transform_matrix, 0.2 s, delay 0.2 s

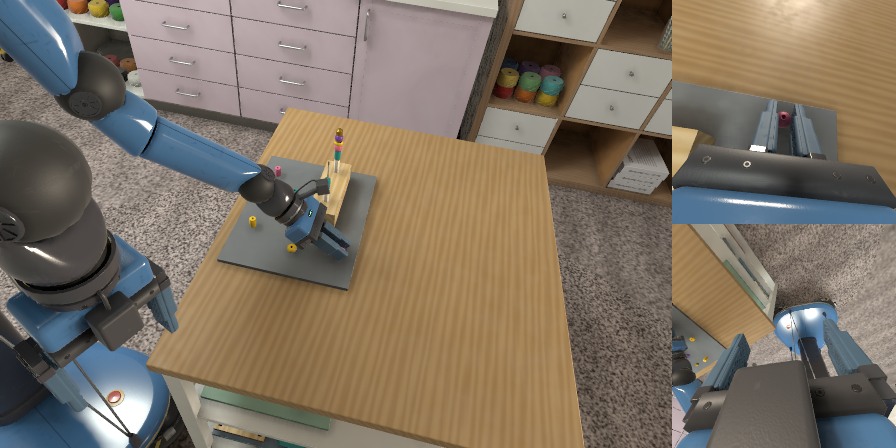R 534 107 344, 0 0 -100, 0 -100 0, 94. L 480 578 35, 71 33 -62, 43 -90 0, 19. Base. Camera 809 43 771, -37 58 -73, 80 60 7
right matrix: 1.000 0.000 0.001 0.534 0.000 -1.000 0.000 0.107 0.001 0.000 -1.000 0.344; gripper: 0.094
left matrix: 0.558 0.426 0.712 0.480 0.265 -0.905 0.333 0.578 0.786 0.003 -0.618 0.035; gripper: 0.019
base: 0.000 0.000 0.000

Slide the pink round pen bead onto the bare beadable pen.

right matrix: 1.000 0.000 0.001 0.533 0.000 -1.000 0.001 0.106 0.001 -0.001 -1.000 0.344
left matrix: 0.558 0.427 0.711 0.446 0.266 -0.904 0.334 0.578 0.786 0.003 -0.618 0.092; gripper: 0.014
